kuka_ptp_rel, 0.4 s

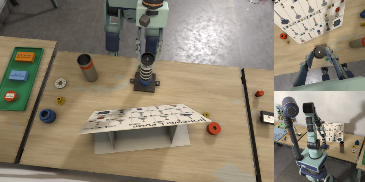R joints -9 2 10 139 -17 21 32, 403 102 226, 34 1 -94, 4 -100 0, 50. Torso joints 367. Base. Camera 799 93 784, -40 -3 -92, -10 99 1

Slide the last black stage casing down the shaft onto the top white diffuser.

PTP_REL {A1 -1.58, A2 3.29, A3 -1.31, A4 1.18, A5 -7.49, A6 -3.84, A7 7.93}
GRIP(47.4)
